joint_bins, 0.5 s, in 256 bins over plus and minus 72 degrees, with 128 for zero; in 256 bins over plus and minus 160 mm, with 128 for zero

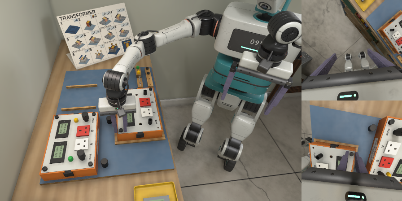R joints 80 39 -69 53 -105 98 -23, 596 -376 82, 0 0 -100, 58 -82 0, 26. L joints 119 13 -92 80 -62 99 -111, 440 22 293, 0 0 -100, 0 -100 0, 128. Torso joints 318. Base. Camera 1001 -63 771, -63 -29 -72, -45 89 4

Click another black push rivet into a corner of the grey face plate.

124 155 133 172 137 137 145 76 128 128 128 128 128 128 128 255 128 128 128 128
